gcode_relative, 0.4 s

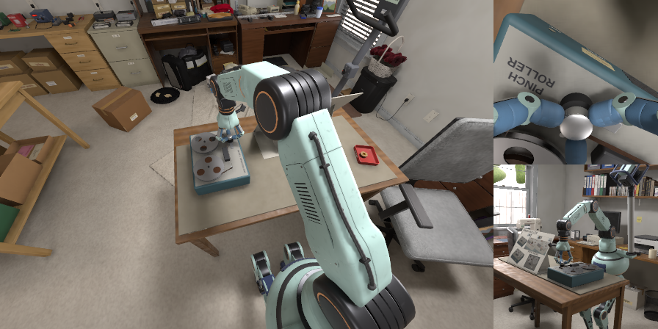R 582 138 106, 1 1 -100, -100 -3 -1, 23, tips 0 -19 132, 17 10 133, -17 10 133. Base. Camera 45 192 665, 55 -14 -82, -24 -97 0

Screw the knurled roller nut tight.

G91 G1 X0.2 Y0.0 Z0.4 A0.0 B0.0 C-9.9 S6.0
M100 (thumb) 0.0 3.8 -3.5
M100 (index) -7.4 -4.3 -4.9
M100 (middle) 7.1 -4.4 -4.9
